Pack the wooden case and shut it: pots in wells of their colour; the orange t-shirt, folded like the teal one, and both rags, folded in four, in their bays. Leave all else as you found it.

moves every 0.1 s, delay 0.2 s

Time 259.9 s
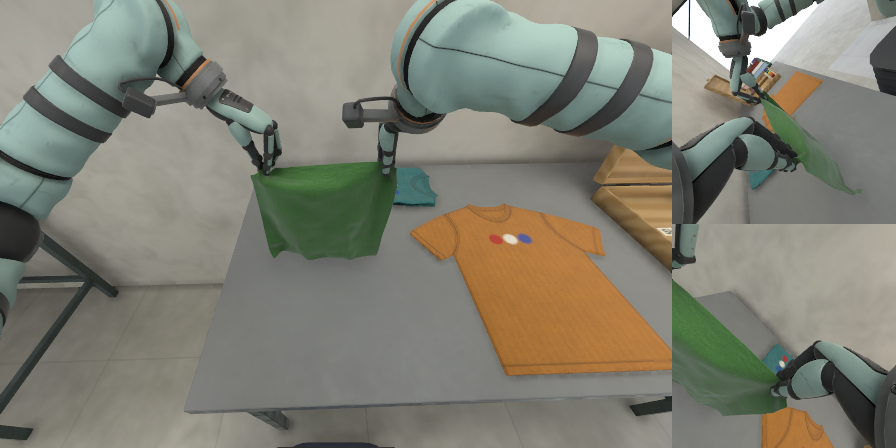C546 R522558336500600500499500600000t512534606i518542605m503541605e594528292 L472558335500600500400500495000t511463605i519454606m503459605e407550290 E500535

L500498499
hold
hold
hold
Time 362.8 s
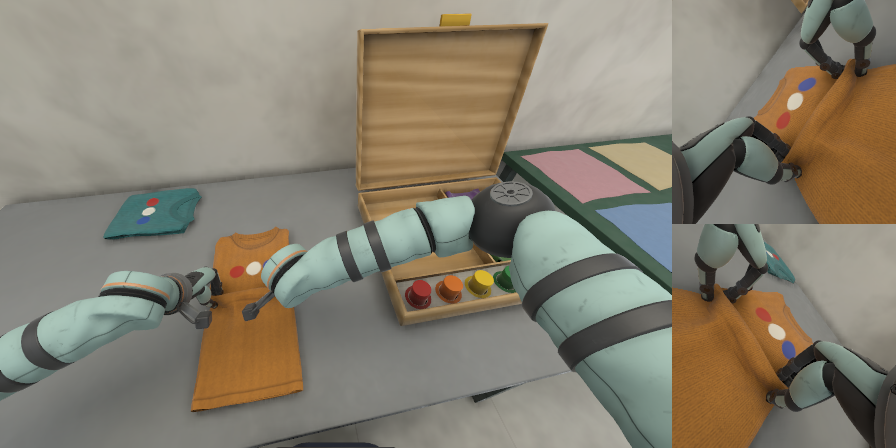C546 R474624319500600500456500590008t513526605i518545606m503546606e555554303 L439624311500600500497500400007t513473606i518454607m504452606e378584243 E500535

Rt500505499m500498499 Lt500489497i499506498m500503498
Rt500512497i499495498m500497498 Lt500483496i498508497m500503498
Rt501518495i499492497m501496497 Lt501478493i498511495m500504497
Rt502520494i499491496m501494497
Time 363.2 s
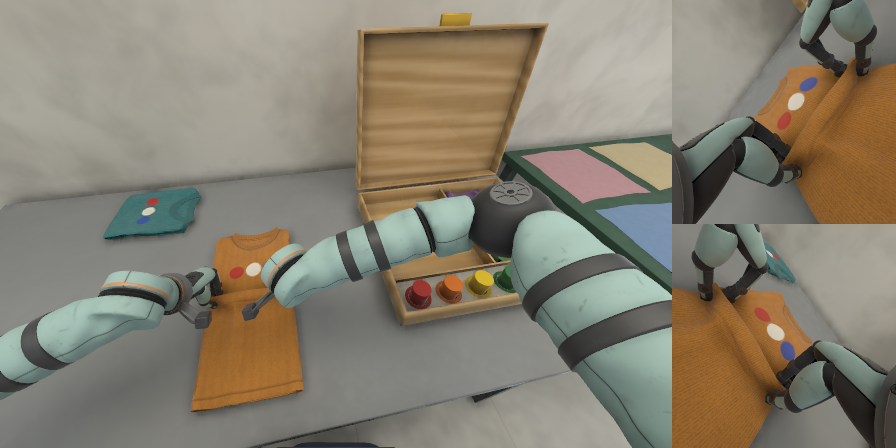C546 R474624319500600500456500590006t513524605i518542605m503543606e555554302 L439624311500600499497499400006t513473606i518456606m504454606e378584243 E500535

L500500500t501480493
hold
L500501500
hold
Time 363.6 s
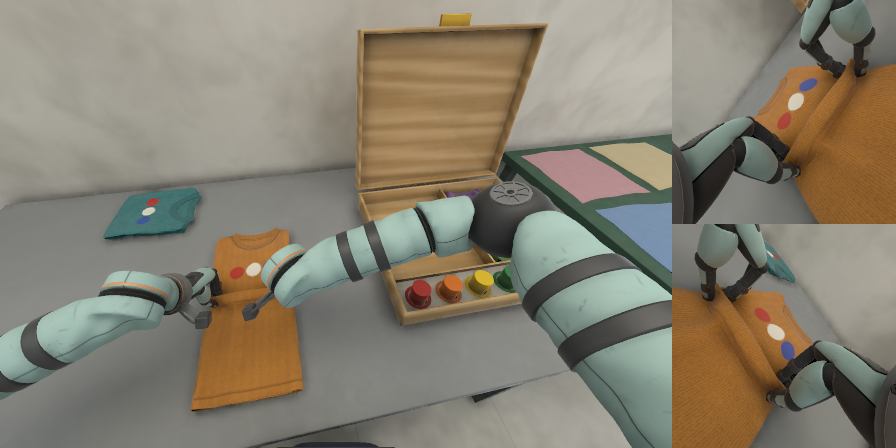C546 R474624319500600500456500590004t513526605i518543606m504543606e555554303 L439624311500600499497499400004t513471606i516455606m503454605e378584243 E500535

hold
hold
R501502500
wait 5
R501501499 L500500500
hold
hold
hold
R501502500 L500501499
hold
R501501499
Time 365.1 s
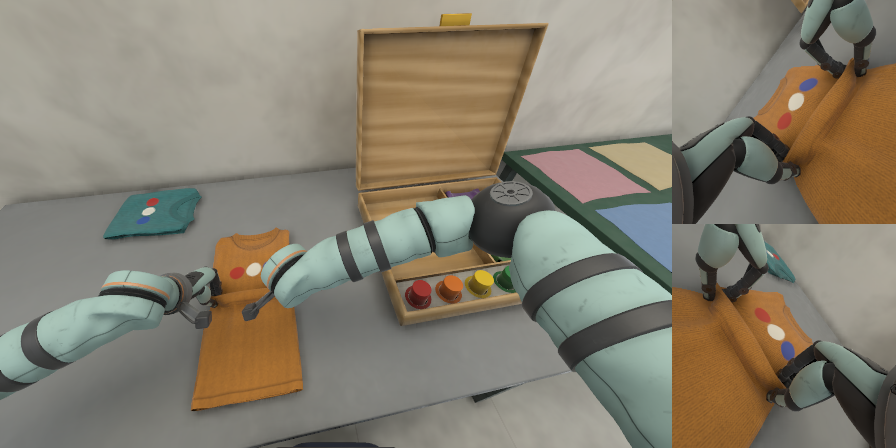C546 R474624319500600500456500590004t513527605i518543606m504543606e555554302 L439624311500600499497499400004t512471606i516455606m503454605e378584243 E500535

hold
R501502500
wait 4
R501500500 L500499501
R501498501 L500497502
R501495502 L500494502501500500500
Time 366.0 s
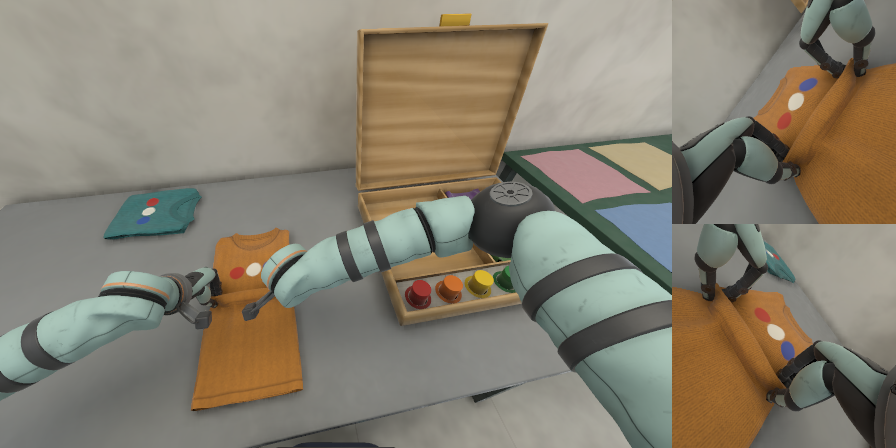C546 R474624319500600500456500590004t513527605i518543606m504543606e555554303 L439624311500600499497499400004t512471605i516455606m503454605e378584243 E500535

R501492503 L500492502
R500490503 L500490503
R500489503 L500489504
R500489504 L499489505
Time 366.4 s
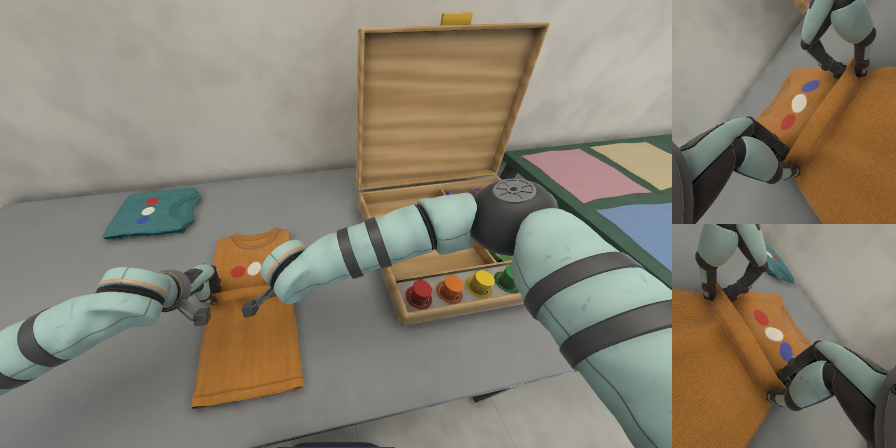C546 R474622319500600500456500590004t513527605i518543606m504543606e555553302 L439622312500600500497500400004t512471605i516454606m503454605e378583243 E500535

R500489507500501500500 L499489506
R499488509 L499488509
R499488510 L499487510
R499487510 L498487510
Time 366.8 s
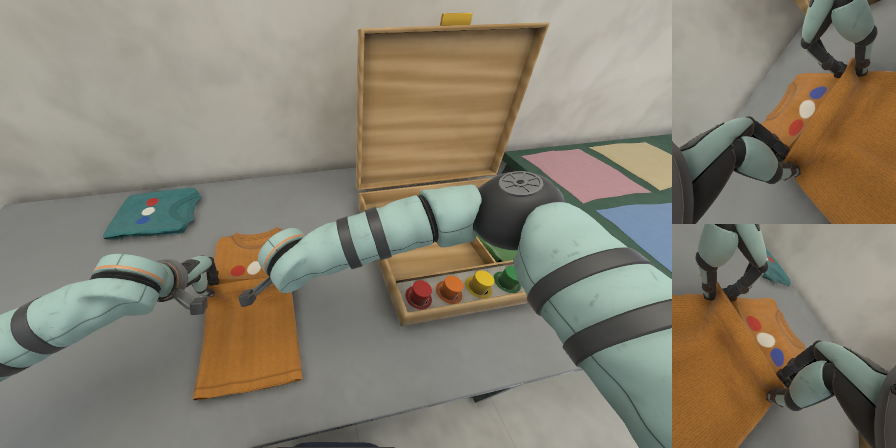C546 R473618322500600500456500590004t513527605i518543606m504543606e555551302 L438618315500600500497500400004t512471605i516454606m503454605e378580246 E500535

R499487511 L498487511
R499487511 L498487511
R499488511 L498487511
R499488511 L499487511
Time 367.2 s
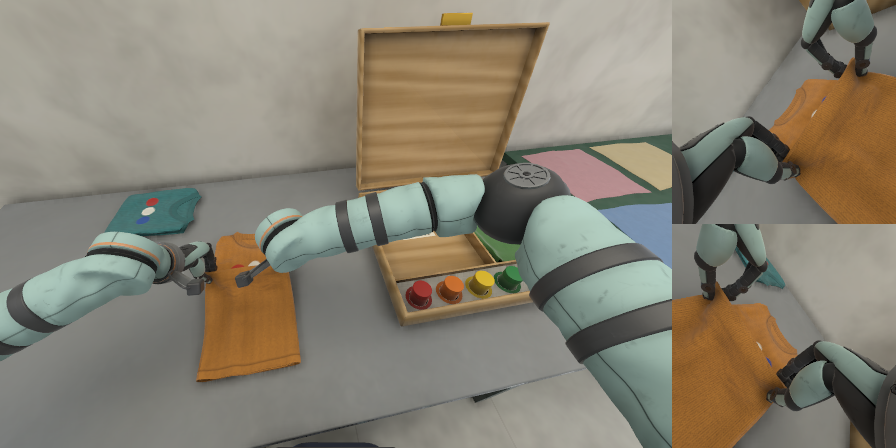C546 R472613326500600500456500590004t513527605i518543606m504543606e555548302 L437613319500600500497500400004t512471605i516454606m503454605e378578249 E500535

R499487511 L499487511
R499486511 L498487511
R498486511 L498486511
R498487511 L498486511
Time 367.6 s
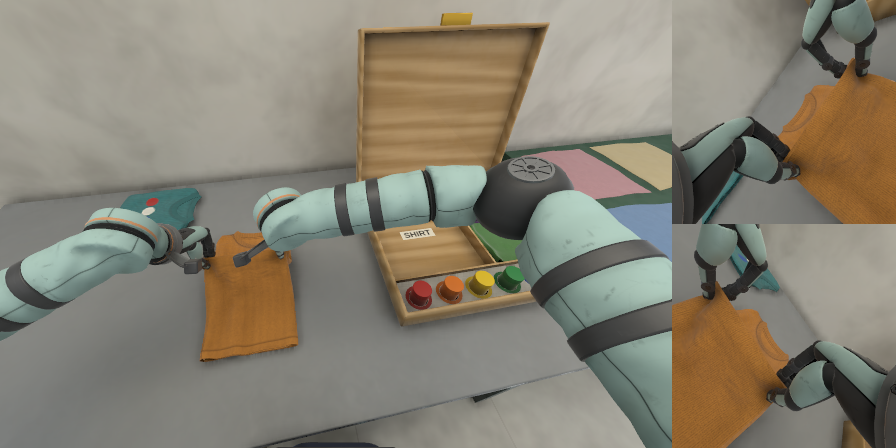C546 R471608332500600500456500590004t513527605i518543606m504543606e554546302 L436608325500600500497500400004t512471605i516454606m503454605e379575253 E500535

R499486511 L499486511
R499485512 L498485512
R499485512 L498485512
R499485512 L499485511
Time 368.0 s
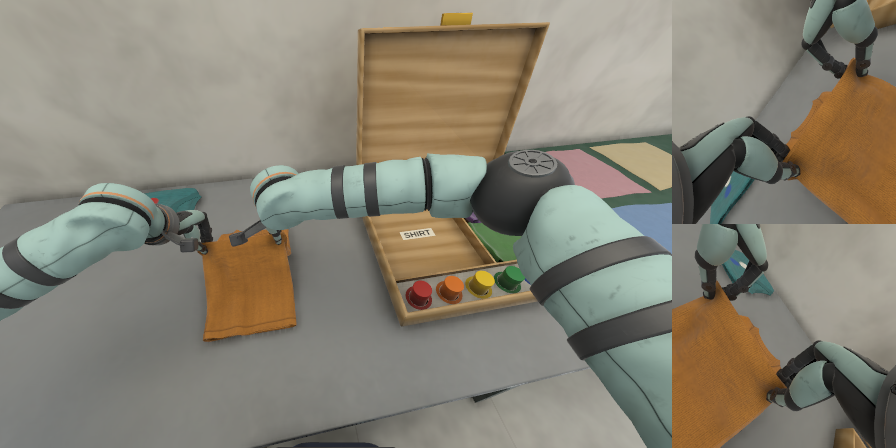C546 R470602338500600500456500590004t513527605i518543606m504543606e553544302 L435602330500600500497500400004t512471605i516454606m503454605e380573257 E500535

R498485511 L499485511
R498485511 L498485512
R499485512 L498485512
R499485512 L498485512
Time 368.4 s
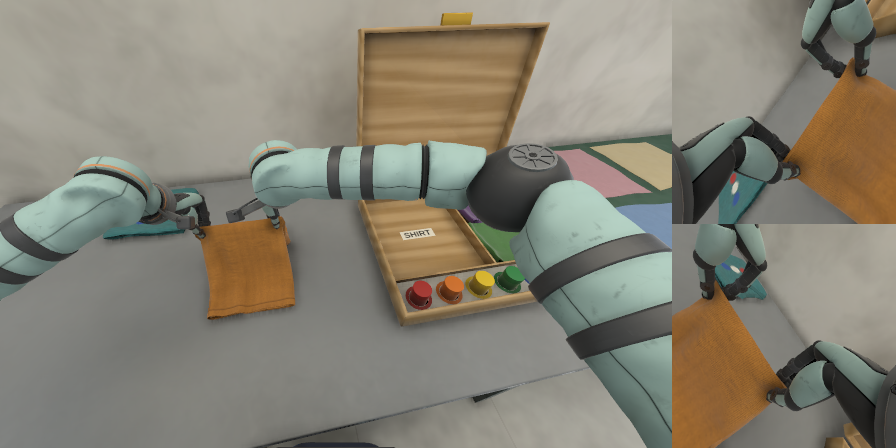C546 R469596344500600500456500590004t513527605i518543606m504543606e551542301 L434596336500600500497500400004t512471605i516454606m503454605e382570261 E500535

R499485512 L498485512
R499485511 L498484512
R499485511 L498484511
R499485512 L499485511
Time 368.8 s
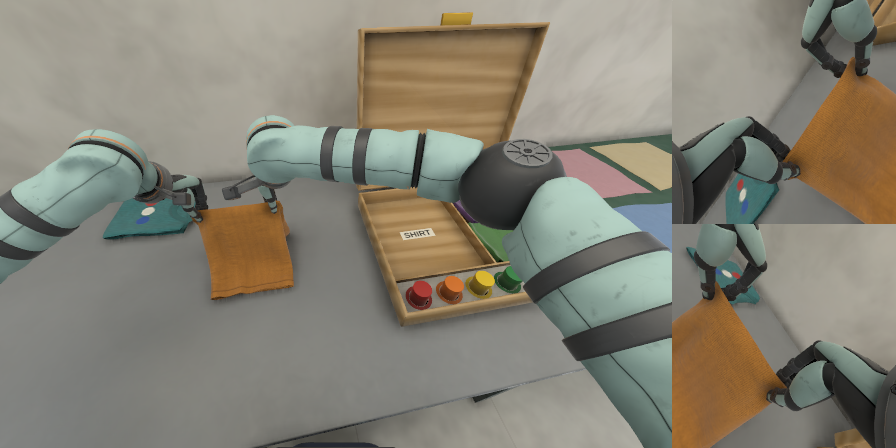C546 R468590349500600500456500590004t513527605i518543606m504543606e547541300 L432590342500600500497500400004t512471605i516454606m503454605e384568265 E500535

R498485512 L499485511
R499485511 L498485511
R499485510 L498484511
R500485509 L499484510
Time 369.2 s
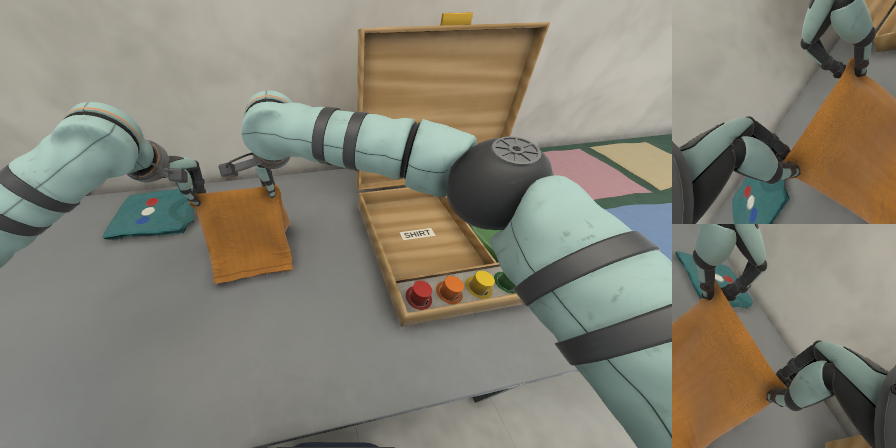C546 R466585355500600500456500590004t513527605i518543606m504543606e543539299 L431585347500600500497500400004t512471605i516454606m503454605e386565269 E500535

R500484507 L499484508
R500484505 L500484505
R500484503 L500484503
R501483502 L500483502
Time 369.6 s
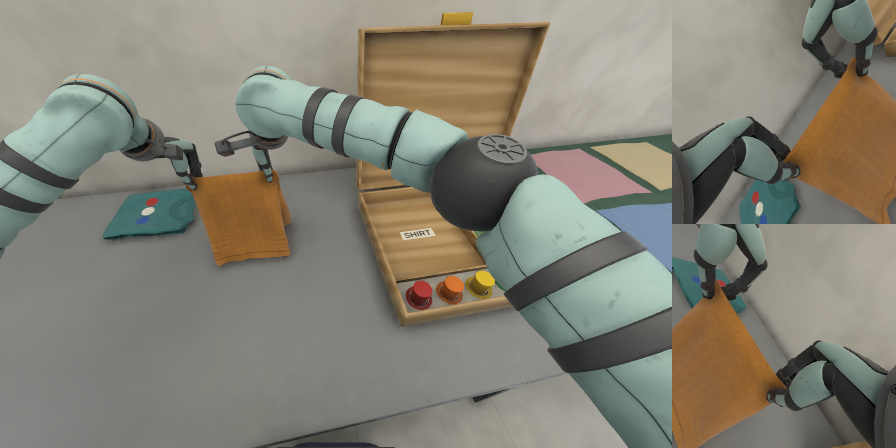C546 R465578360500600500456500590004t513527605i518543606m504543606e538538297 L430578352500600500497500400004t512471605i516454606m503454605e389562273 E500535

R501483500 L500483500
R502484498 L501483498
R502484496 L502483497
R503484494 L502483496
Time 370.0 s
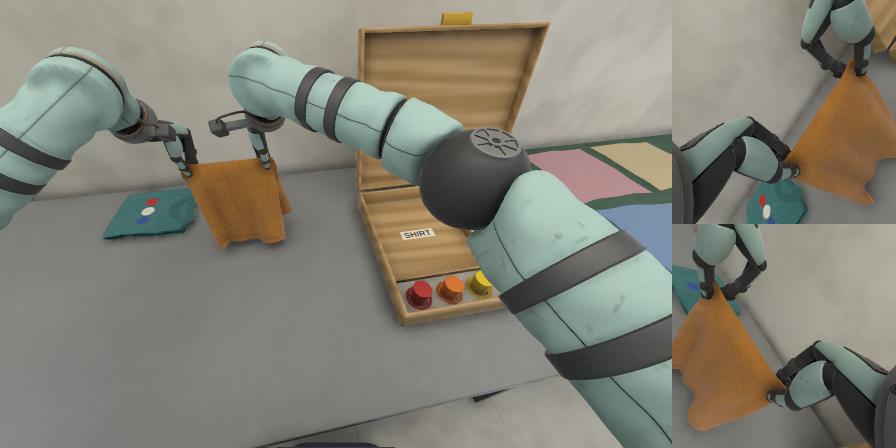C546 R465572362500600500456500590004t513527605i518543606m504543606e535535296 L430571354500600500497500400004t512471605i516454606m503454605e390558275 E500535

R503484493 L502484494
R503485494e500490497 L502485494
R503486494e499491497 L501486494e502498502
R502488494 L501488495
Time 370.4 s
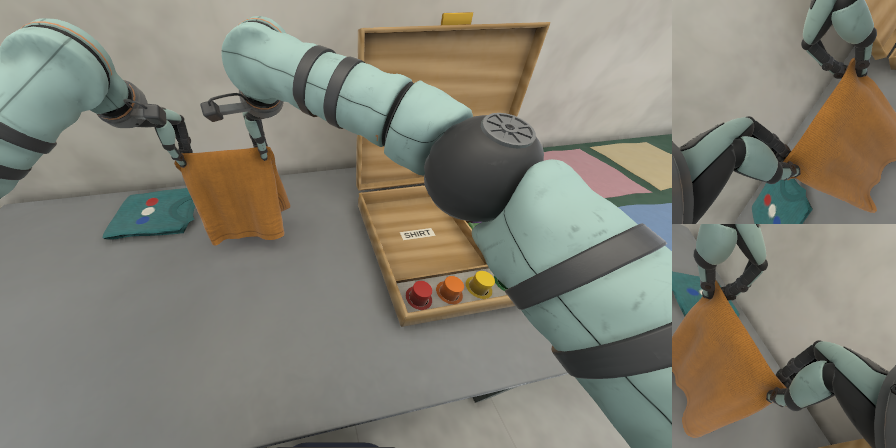C546 R465565360500600500456500590004t513527605i518543606m504543606e535532295 L430565353500600500497500400004t512471605i516454606m503454605e390554276 E500535

R502491495 L502491496
hold
hold
hold
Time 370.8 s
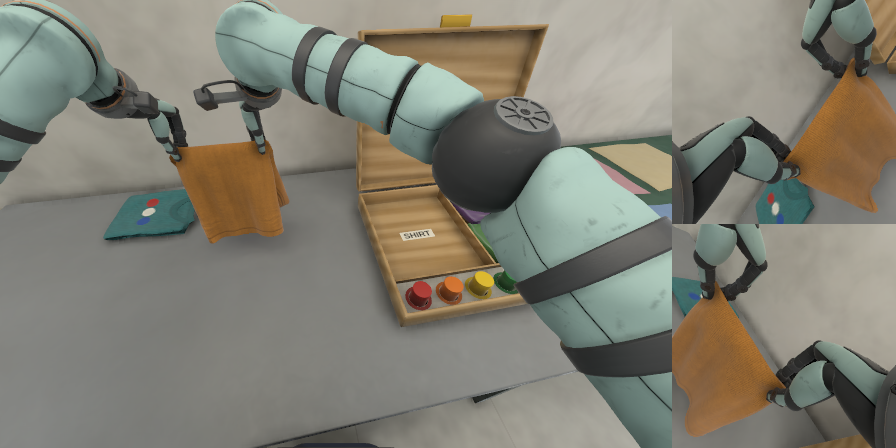C546 R465561359500600500456500590004t513527605i518543606m504543606e536529295 L430561351500600500497500400004t512471605i516454606m503454605e390553276 E500535

hold
hold
R502498497
hold
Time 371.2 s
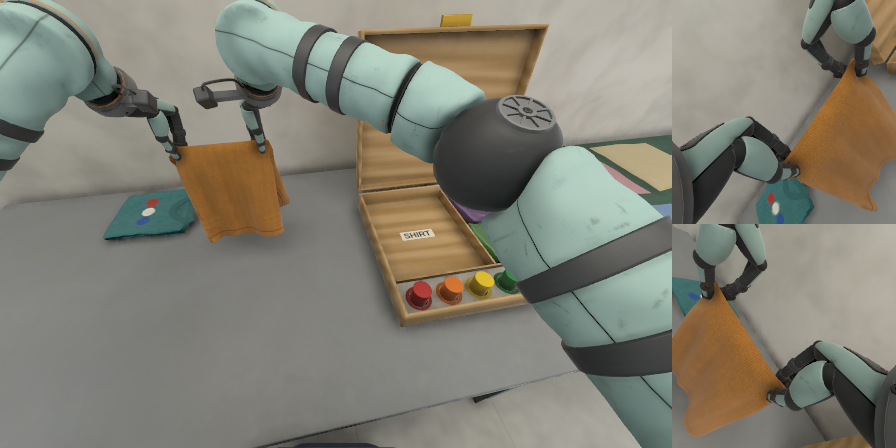C546 R465561359500600500456500590004t513527605i518543606m504543606e536529295 L430561351500600500497500400004t512471605i516454606m503454605e390553276 E500535

hold
R502498498
hold
hold
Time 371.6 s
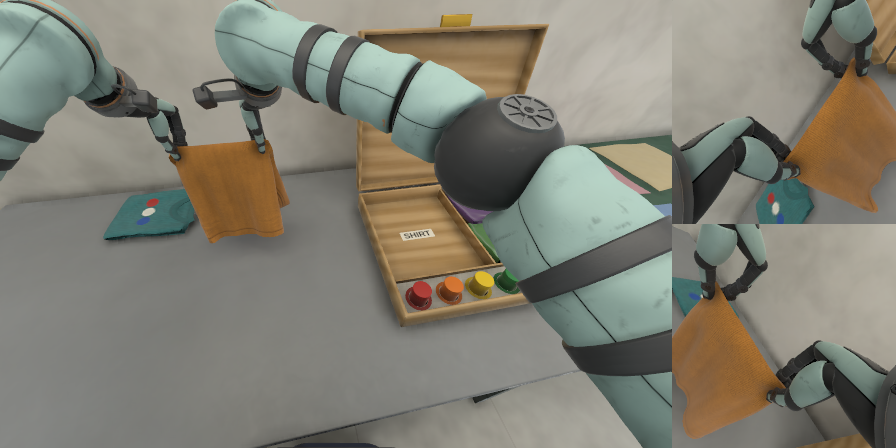C546 R465561359500600500456500590004t513527605i518543606m504543606e536529295 L430561351500600500497500400004t512471605i516454606m503454605e390553276 E500535

hold
hold
hold
hold
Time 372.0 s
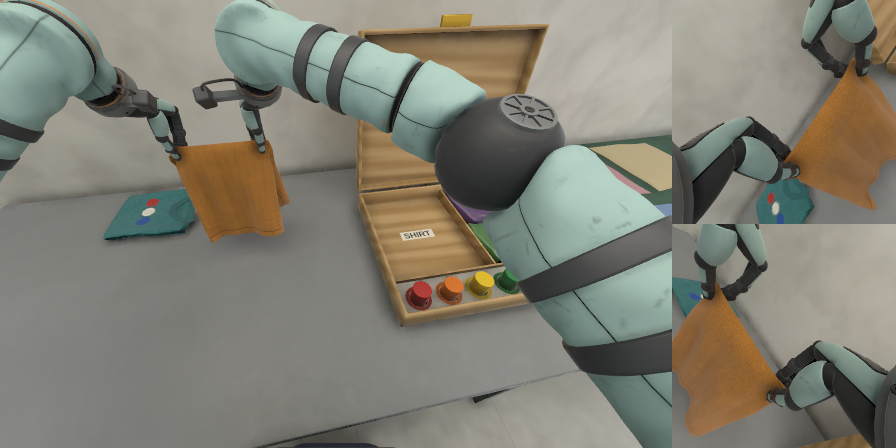C546 R466561359500600500456500590004t513527605i518543606m504543606e537529295 L430561351500600500497500400004t512471605i516454606m503454605e390553276 E500535

hold
hold
B500498501
B501491503
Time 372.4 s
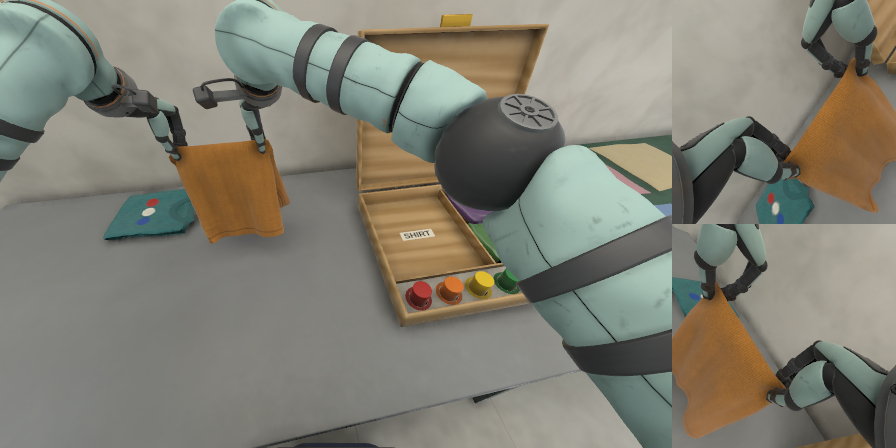C546 R466561359500600500456500590004t513527605i518543606m504543606e537529295 L430561351500600500497500400004t512471605i516454606m503454605e390553276 E500535

B501480507
L505497499500500500500 B502468510
B503458513
B504451516
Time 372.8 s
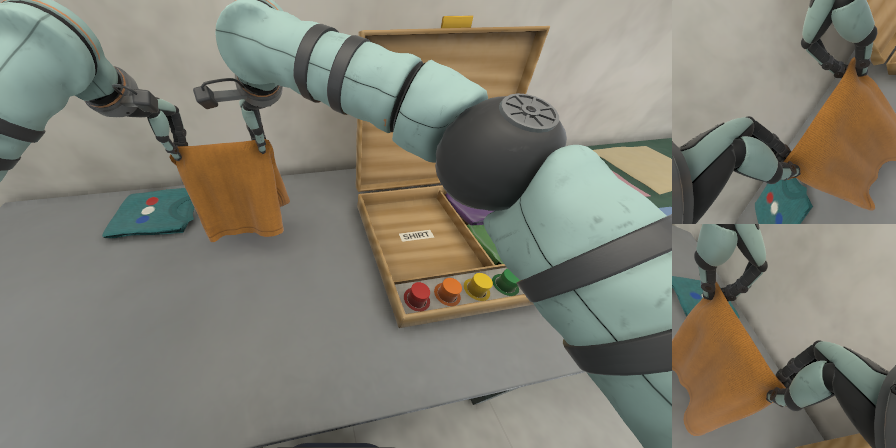C546 R466561359501600500456500590004t513527605i518543606m504543606e539529295 L431561351500600500497500400004t512471605i516454606m503454605e393553276 E500535

B504444519
B505439520
B505437521
B505436522
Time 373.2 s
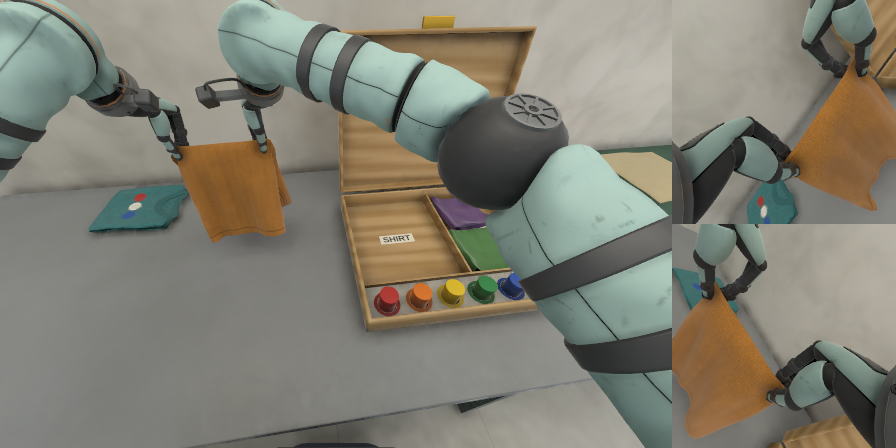C546 R466561359500600500456500590004t513527605i518543606m504543606e537529295 L431561351500600500497500400004t512471605i516454606m503454605e390553276 E500535

B505437521
B505440519
B504447517
B504454516
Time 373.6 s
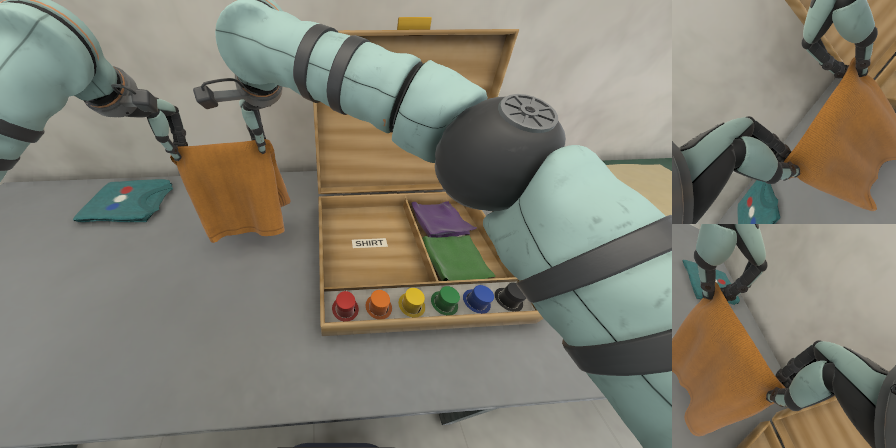C546 R466561359500600500456500590004t513527605i518543606m504543606e536529295 L430561351500600500497500400004t512471605i516454606m503454605e390553276 E500535

B503462513
B502472509
B501483506
hold
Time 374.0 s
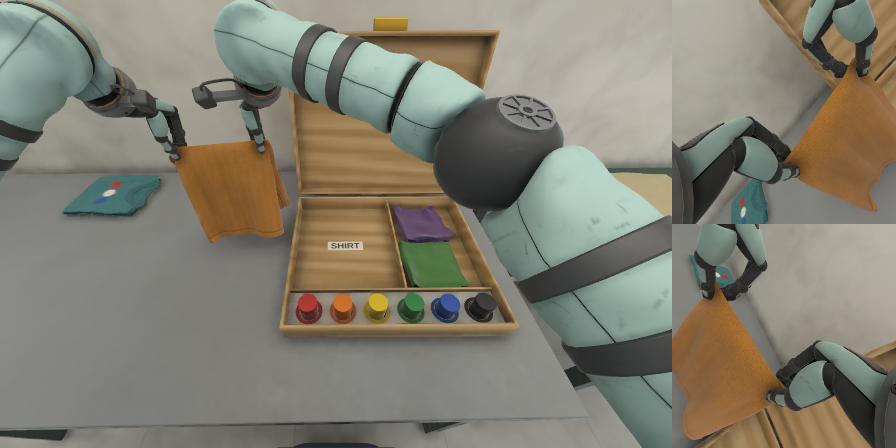C546 R465561359500600500456500590004t513527605i518543606m504543606e535529295 L430560351500600500497500400004t512471605i516455606m503454605e389553276 E500535

hold
B500500500
hold
hold
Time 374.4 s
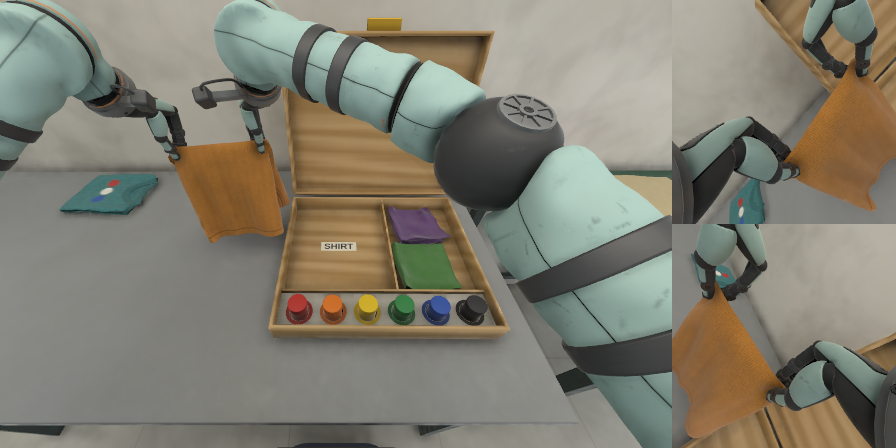C546 R465561359500600500456500590004t513527605i518543606m504543606e536529295 L430560351500600500497500400004t512471605i516455606m503454605e389553276 E500535

hold
hold
hold
hold
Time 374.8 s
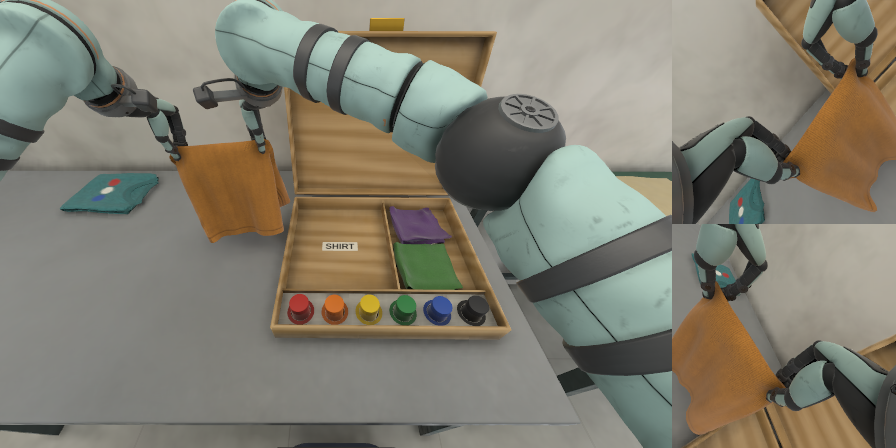C546 R466561359500600500456500590004t513527605i518543606m504543606e536529295 L430561351500600500497500400004t512471605i516455606m503454605e390553276 E500535

hold
hold
hold
hold
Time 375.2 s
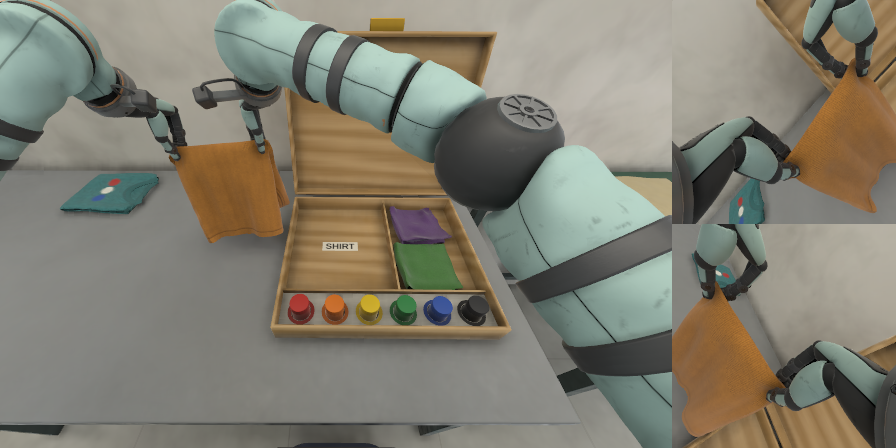C546 R466561359500600500456500590004t513527605i518543606m504543606e537529295 L430561351500600500497500400004t512471605i516455606m503454605e390553276 E500535

hold
hold
hold
hold
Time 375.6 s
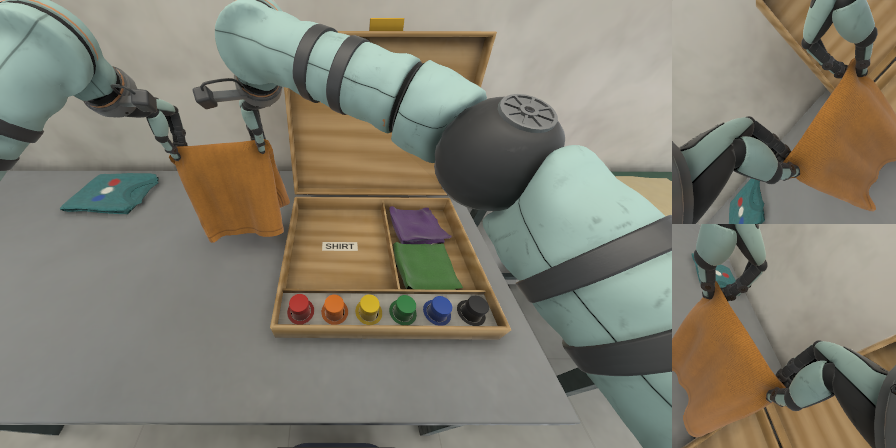C546 R466561359500600500456500590004t513527605i518543606m504543606e536529295 L430561351500600500497500400004t512471605i516455606m503454605e390553276 E500535

hold
hold
hold
R507498498 L506498499
R512497498500501500500 L512497500500501500500
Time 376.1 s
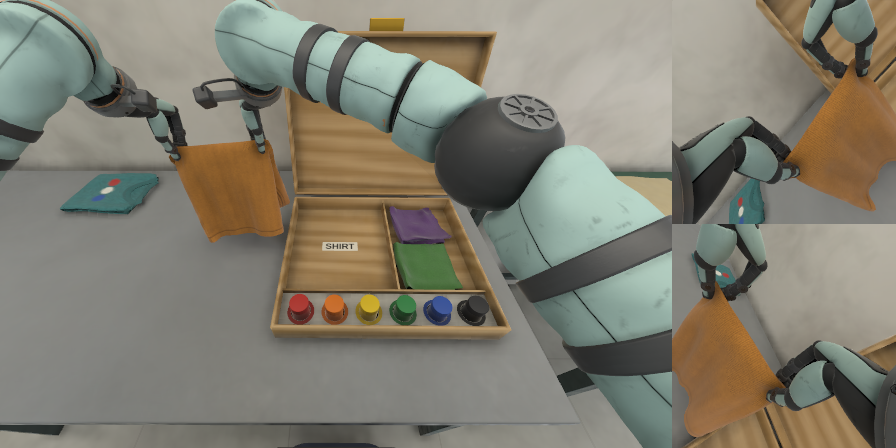C546 R466561359500600500456500590004t513527605i518543606m504543606e536529295 L430561351500600500497500400004t512471605i516455606m503454605e390553276 E500535

R517496499 L517496501500502500500
R521495499500502500500 L520495501500502500500
R523495498500502500500 L522495502500502500500
R524496498500502500500 L523495502500502500500
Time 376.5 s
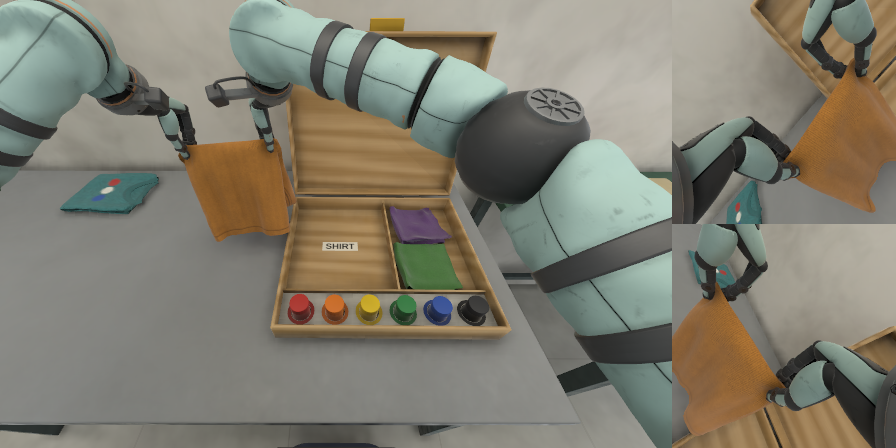C546 R471560359500600500458500591004t513527605i518543606m504543606e542528297 L436560352500600500495500400004t512471605i516455606m503454605e392552278 E500535

R525496499500502500500 L524495502500502500500
R526495499500502500500 L525495502501503500500
R526494499500503500500 L525495502501503500500
R525495499499503500500 L525495502500502500500
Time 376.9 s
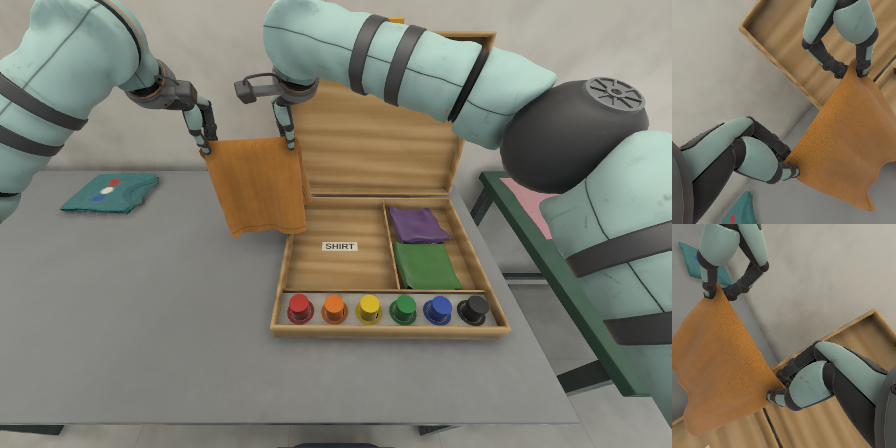C546 R481559359500600501461500592004t513527605i518543606m504543606e552527299 L445559354500600500492500400004t512471605i516455606m503454605e397551283 E500535

R525496499499502500500 L524496502500502500500
R524496500500502500500 L523497502500503500500
R523497500500502500500 L522497503
R521498500500502499500 L521498503501502500500
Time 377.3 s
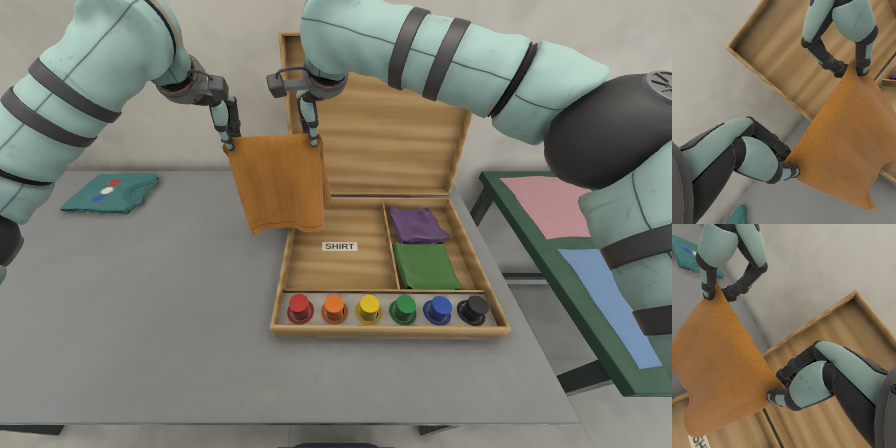C546 R492558359500600500464500593004t513527605i518543606m504543606e562526299 L456558355500600500488500401004t512471605i516455606m503454605e404550288 E500535

R521498501500502499500 L521498504501503500500e519505510
R521499502500502500500 L520499504500503500500
R520500501500502500500 L520499504500502500500
R520499501500503500500e512500498 L520499504500502500500
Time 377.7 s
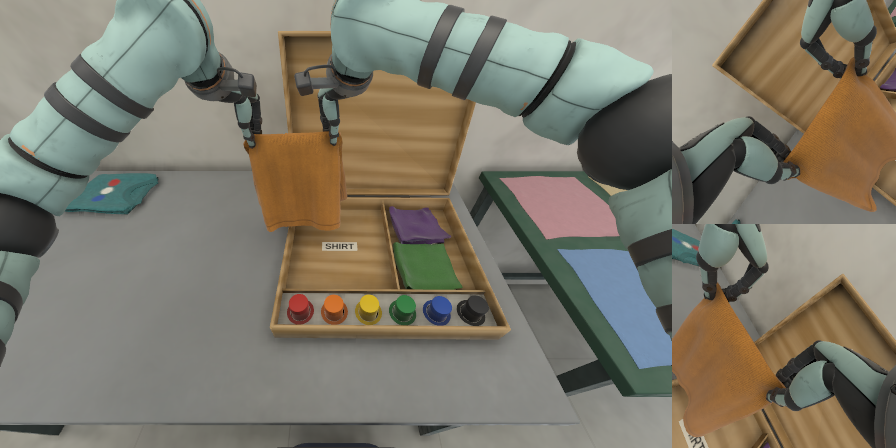C546 R501557361501600500467500594004t513527605i518543606m504543606e570526298 L465558358500600500484500401004t512471605i516454606m503454605e411550292 E500535

R521499501e513498497 L520499504500502500500
R520499501500502500500e513501497 L520499503501502500500
R520499501499503500500 L520499503501502499500
R520499502 L519499504500502499500
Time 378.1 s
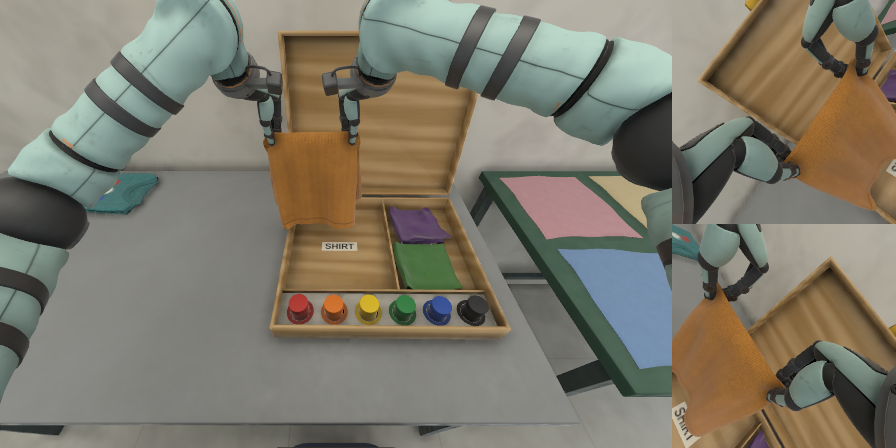C546 R508558362500600500470500595004t513527605i518543606m504543606e577525297 L473558360500600499481499402004t512471605i516454606m503454605e418549295 E500535

R518500502500502500500 L517501504500503500500
R516501501500502500500 L516501504
R513503501501502500500 L513503503501501500500
R510505502 L509505502502501500500
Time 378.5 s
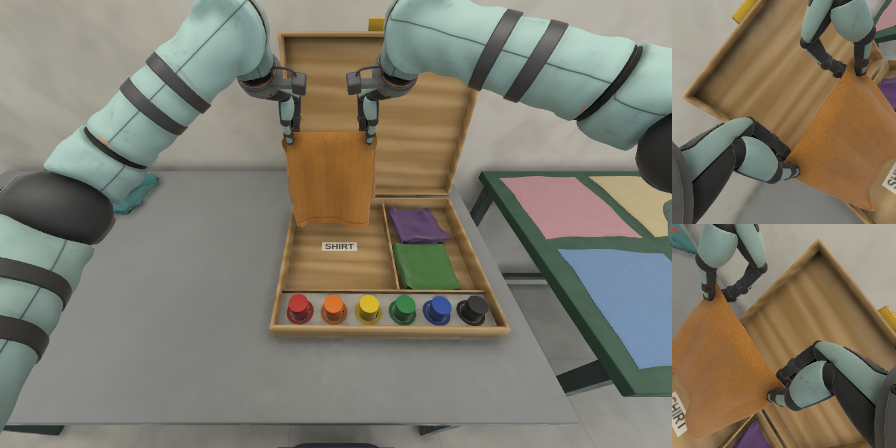C546 R518559363500600500474500597004t513527605i518543606m504543606e582526296 L482559363500600499477500403004t512471605i516454606m503454605e425549298 E500535

R506508502501501499500 L505508502502501500500
R502510502502500499500 L502510503
R500511502502500500500 L500510503502500500500
R500511503502500500500 L500510502
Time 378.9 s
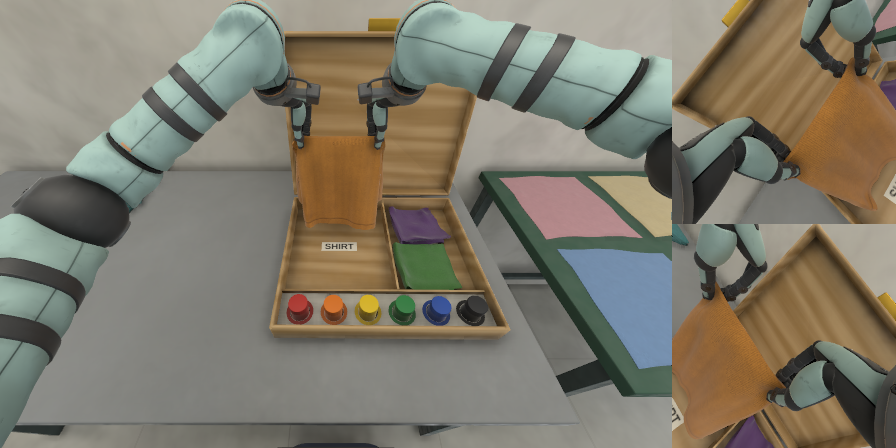C546 R521561365501600501476499597004t513527605i518543606m504543606e585528296 L485562365500600501476501403004t512471605i516454606m503454605e428551299 E500535

R500510503502500500500 L500511502502500500500
R500509503502500500500 L500510504503500500500
R500507505503500500500 L500507505503500500500
R501505507503500500500 L499505507503500500500
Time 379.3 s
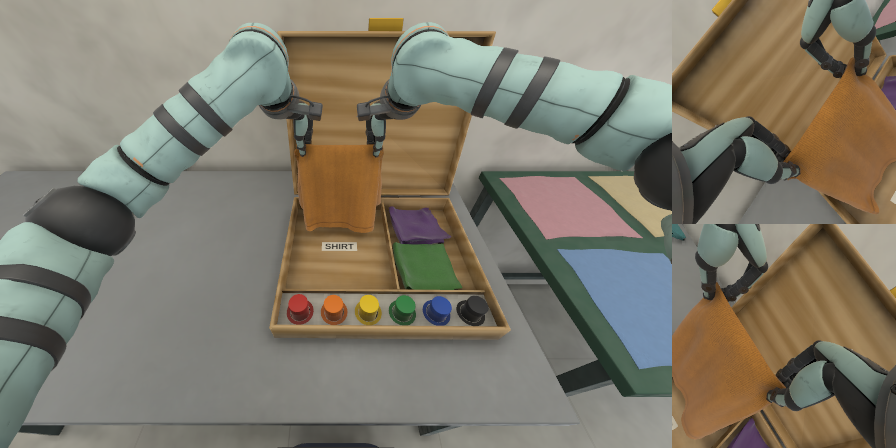C546 R521568367501600504476496597004t513527605i518543606m504543606e586531296 L486568367500600504476504403004t512471605i516454606m503454605e428554298 E500535

R501503509504500500500 L500503509504500499500
R500502510504500500500 L500502510504500499500
R500501510504500500500 L500501510504500500500
R500501511505500500500 L500500511505500500500
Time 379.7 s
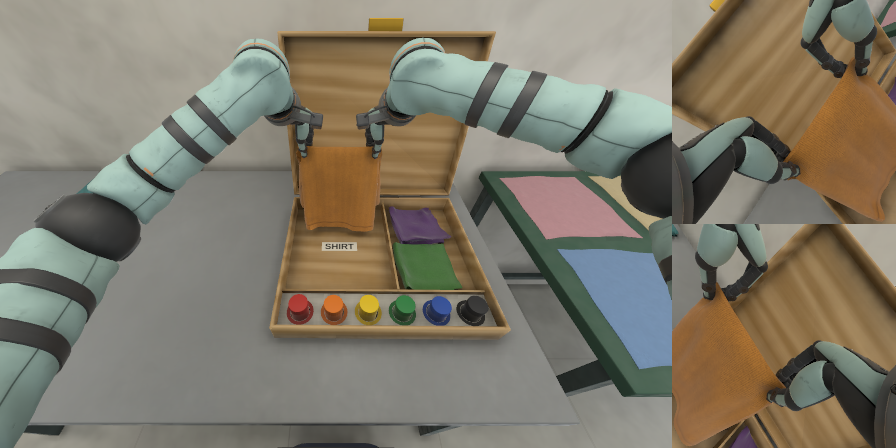C546 R522570371501600509476491597004t513527605i518543606m504543606e585533297 L486570371501600509476509403004t512470605i516454606m503454605e428557298 E500535

R500501511505500500500 L500500511505500500500
R501500511505500500500 L500501511505500500500
R500500511505500500500 L500501511505500500500
R500501511504500500500 L500500510504500500500
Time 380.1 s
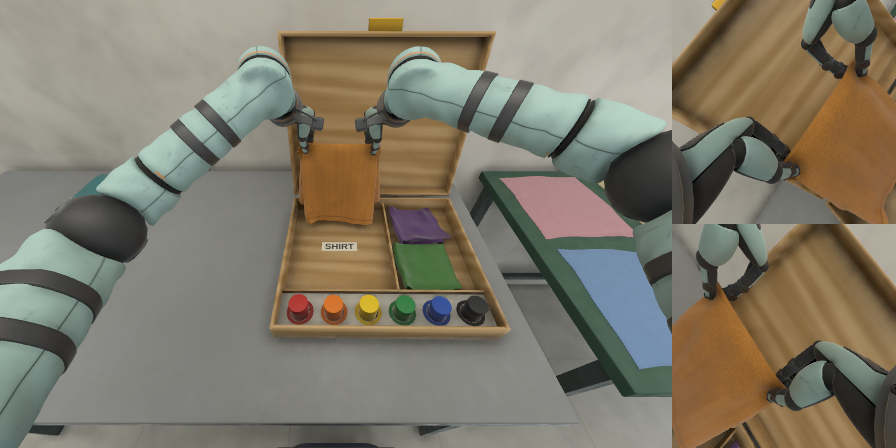C546 R522572377501599516475485596004t513527605i518543606m504543606e584536298 L486571377500599516476515404004t512470605i516454606m503454605e430558298 E500535

R501500509504500500500 L499500509504500500500
R501500508504500500500 L499500508504500500500
R500500507503500500500 L500500507503500500500
R500499505502500500500 L500500505502500500500
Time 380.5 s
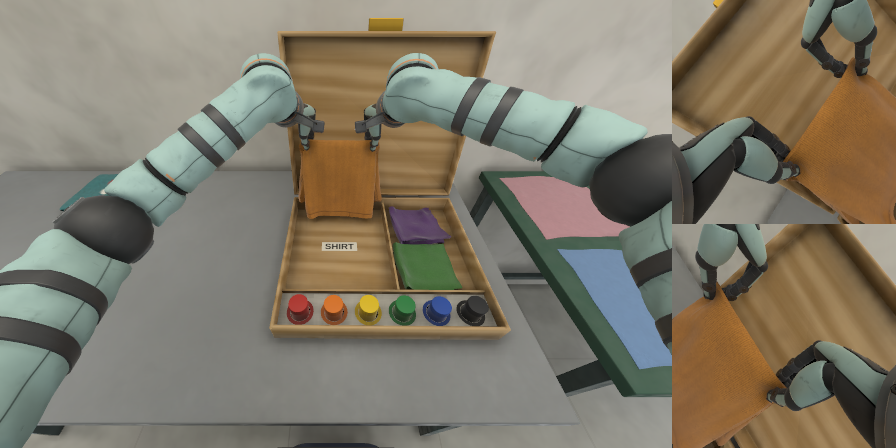C546 R522572382501598521475479595004t513527605i518543606m504544606e582538299 L486572382500598522476521405004t512470605i516454606m503454605e432558299 E500535

hold
R500498499501500500500 L500498499501500500500
hold
hold
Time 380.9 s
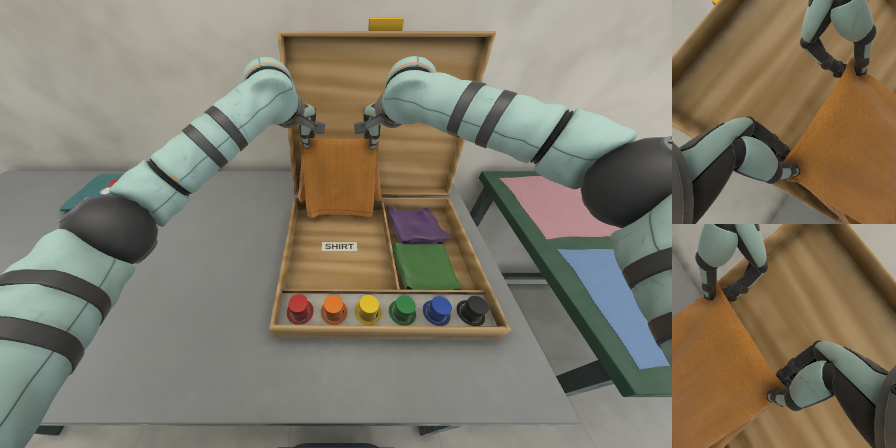C546 R522573385501597524475477594004t513527605i518543606m504544606e580539299 L486573385500597524476523406004t512470605i516454606m503454605e433559299 E500535

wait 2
R499498499 L499498498
hold
R499498499
hold
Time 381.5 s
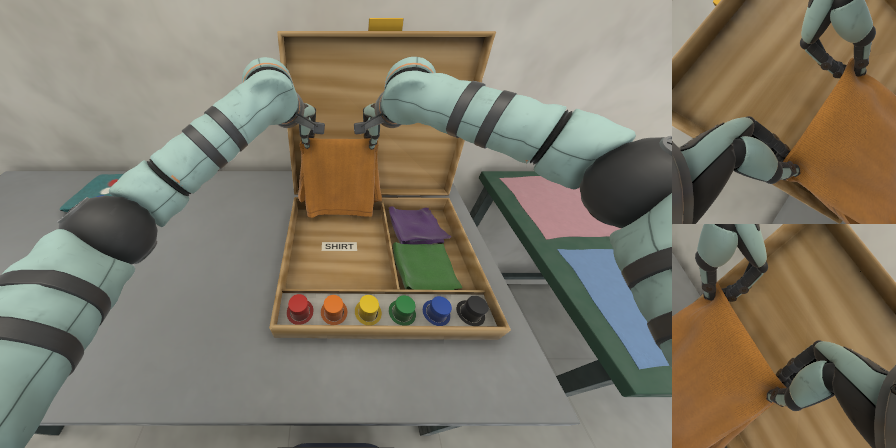C546 R521573385501597524475477594004t513527605i518543606m504544606e580539299 L485573385500597524476523406004t512470605i516454606m503454605e433559299 E500535

hold
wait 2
R500500499 L500500499501500500500
R501501500501500500500 L500501500
R501502500502500501500 L500502501502500500500
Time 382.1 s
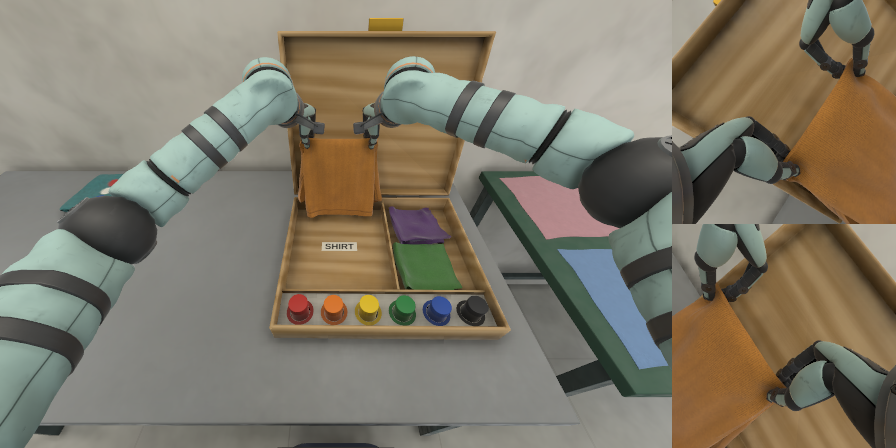C546 R521573385501597524475477594004t513527605i518543606m504544606e580539299 L485573385500597524476524406004t512470605i516454606m503454605e433559299 E500535

R501502499503500501500 L501502500
R501502497 L500502498502500500500
R501502494502500500500 L500501495502500500500
R501501490502500500500 L500500490502500500500
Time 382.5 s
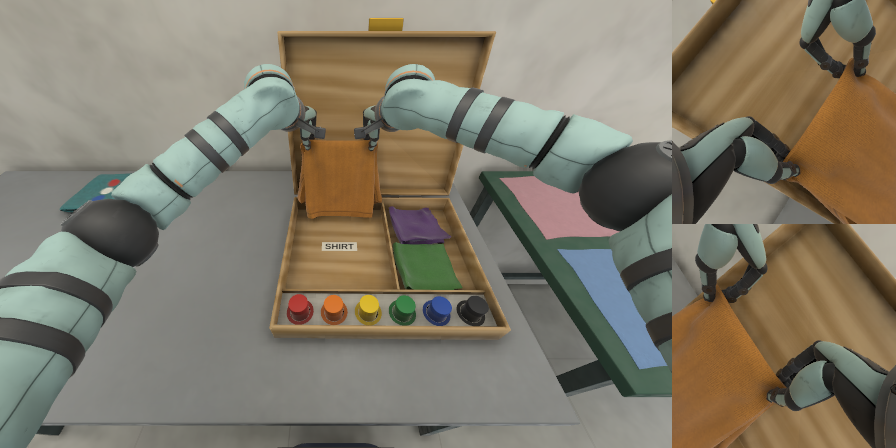C546 R521574385500596527476474593004t513527605i518543606m504544606e581540299 L486575385500596526476526406004t512470605i516454606m503454605e433560299 E500535

R500500487 L500500487
R500499485501500500500e507498498 L499500485501500500500
R500499485e507497497 L499499484
R500499485501500500500 L499499484501500500500
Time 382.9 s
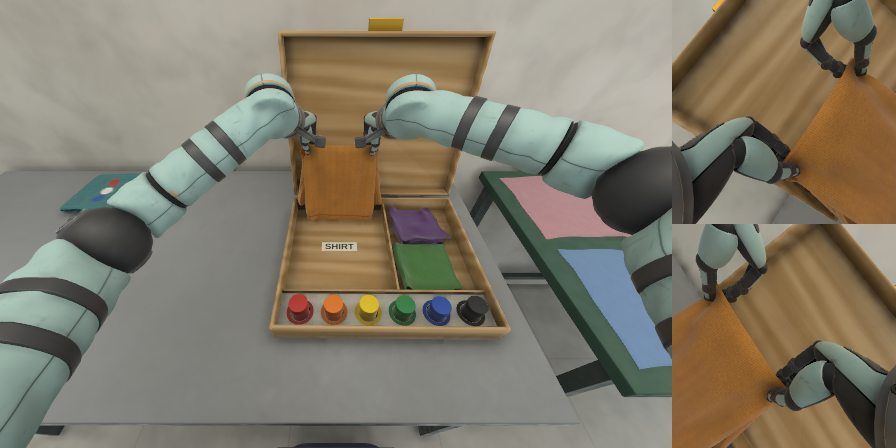C546 R522575381500596529476472593004t513527605i518543606m504544606e584541298 L486575382500596529476528407004t512470605i516454606m503454605e430562298 E500535

R500499484 L500499484
R500501484501500500500 L500501484501500500500
R500501485 L500501485
R499503484 L499502485
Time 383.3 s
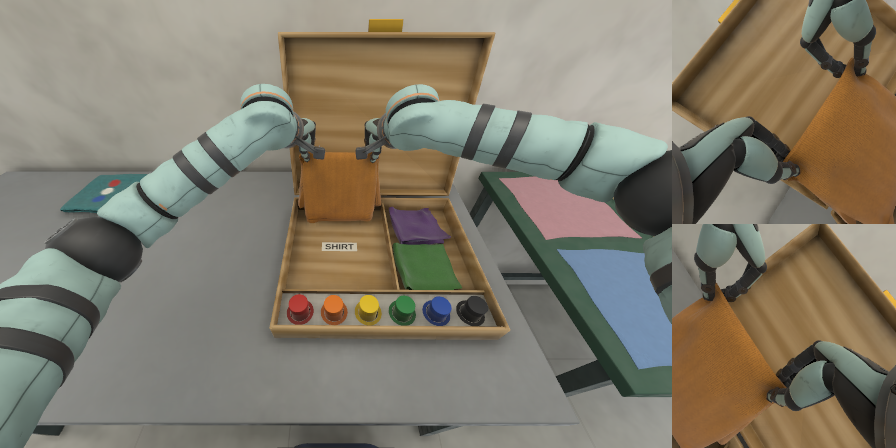C546 R522576376500595531476470592004t513527605i518543606m504544606e589540297 L486576376500595530476529407004t512470605i516454606m503454605e425565296 E500535

R500504484 L499504484
R500504484 L499504484
R499505484 L499505484
R499505484 L500505484
